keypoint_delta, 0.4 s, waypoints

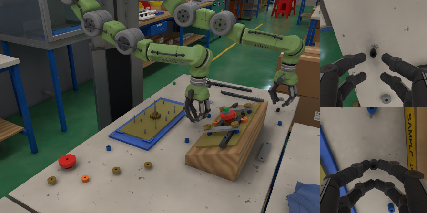R 146 557 999, 0 100 -1, 76 -1 -65, 8, tips 18 -11 146, 18 12 146, -18 7 144, -18 -5 144. L 545 554 1145, 0 100 0, -74 0 67, 24, tips 18 20 147, 18 -20 147, -18 -20 147, -18 20 146. Base. Camera 598, 0 45 89, 100 0 0

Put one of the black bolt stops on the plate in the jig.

R402463496504500495496501509t500509496i500488495m500494497r500506497 L499499500497500503504500497t500501500i500500500m500501500r500499500 B500500500
